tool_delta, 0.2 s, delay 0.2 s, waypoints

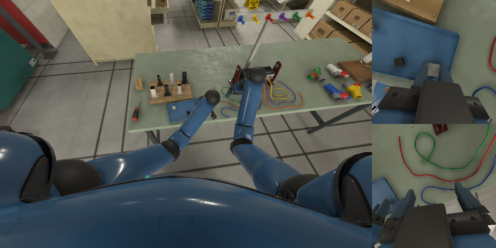R 304 577 511, 2 94 34, 100 0 -6, 94. L 94 661 485, -14 91 40, 94 0 33, 29. Camera 697, 0 88 48, 100 0 0

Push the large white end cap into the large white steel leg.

R500500500 L546473454500499500471
